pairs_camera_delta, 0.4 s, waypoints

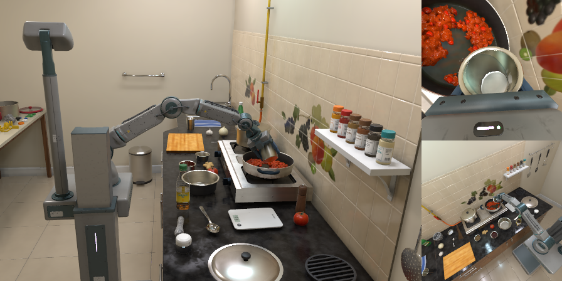R 293 71 1802, 59 71 39, 80 -42 -43, 81. Base. Camera 861, 3 -95 -31

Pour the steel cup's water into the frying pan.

position x=+9 y=+0 z=+5 rotation rx=-7.8 ry=-8.6 rz=-6.5 grip=-21 | base forward=+0 left=+0 turn_left=+0.0
